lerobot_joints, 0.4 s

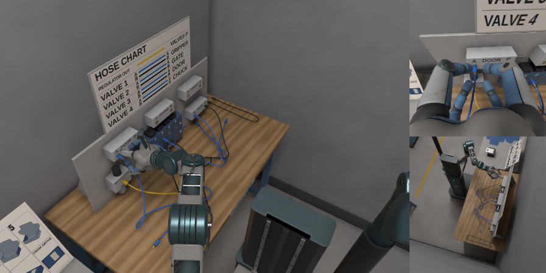R joints 44 104 29 82 -49 13 118, -160 -614 304, -6 -90 -44, -68 36 -64, 38, tips 0 -28 158, 28 0 158, 0 29 157, -28 0 157. Torso joints 577. Base. Camera 357 42 1146, -61 -39 -69, -54 84 1
{"j1.pos": 44.2, "j2.pos": 104.2, "j3.pos": 28.9, "j4.pos": 82.5, "j5.pos": -48.7, "j6.pos": 12.9, "j7.pos": 117.6, "grip.pos": 24, "thumb_x.pos": 0.0, "thumb_y.pos": -28.3, "thumb_z.pos": 157.6, "index_x.pos": 28.1, "index_y.pos": 0.0, "index_z.pos": 157.6, "middle_x.pos": 0.0, "middle_y.pos": 28.9, "middle_z.pos": 157.5, "ring_x.pos": -28.5, "ring_y.pos": 0.0, "ring_z.pos": 157.1, "t1.pos": 577.0, "forward.pos": 0.0, "left.pos": 0.0, "turn_left.pos": 0.0}

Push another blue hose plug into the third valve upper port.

{"j1.pos": 36.0, "j2.pos": 107.9, "j3.pos": 18.2, "j4.pos": 91.2, "j5.pos": -30.2, "j6.pos": 14.1, "j7.pos": 124.1, "grip.pos": 24, "thumb_x.pos": 0.0, "thumb_y.pos": -28.5, "thumb_z.pos": 157.7, "index_x.pos": 28.9, "index_y.pos": 0.0, "index_z.pos": 157.8, "middle_x.pos": 0.0, "middle_y.pos": 28.8, "middle_z.pos": 157.5, "ring_x.pos": -28.2, "ring_y.pos": 0.0, "ring_z.pos": 157.2, "t1.pos": 577.0, "forward.pos": 0.0, "left.pos": 0.0, "turn_left.pos": 0.0}
